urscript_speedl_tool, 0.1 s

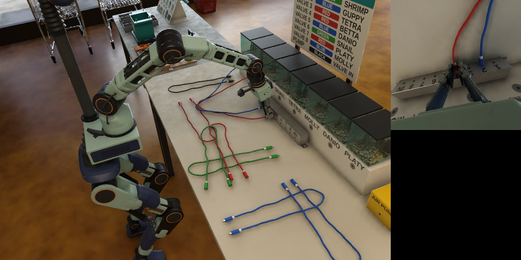R 238 890 1169, 28 95 10, -34 0 94, 13. Base. Camera 929, -7 63 77, 99 10 0

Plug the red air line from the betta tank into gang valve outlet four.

speedl(in_tool([0.004, 0.002, -0.006, 0.00, 0.00, 0.00]), a=5)
rq_move(202)
set_base([0.000, 0.000, 0.00])
